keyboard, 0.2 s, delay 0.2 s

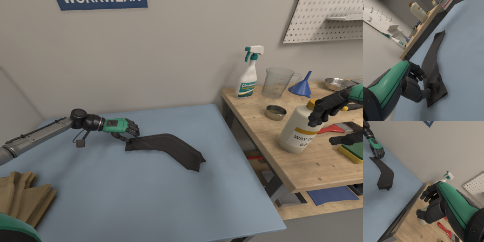R 294 204 209, -9 97 24, -34 -26 90, 30, tips 15 24 124, 21 69 125, 4 69 125, -13 70 122, -28 72 109. L -249 470 452, 26 94 24, -95 29 -10, 31, tips 15 -24 124, 21 -70 125, 4 -69 125, -12 -69 122, -27 -72 109. Base. Head 14 33. Camera 1316, -2 63 77, 100 3 0

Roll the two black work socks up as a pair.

L> d8 r18 s5 k1 e3 j2 x1
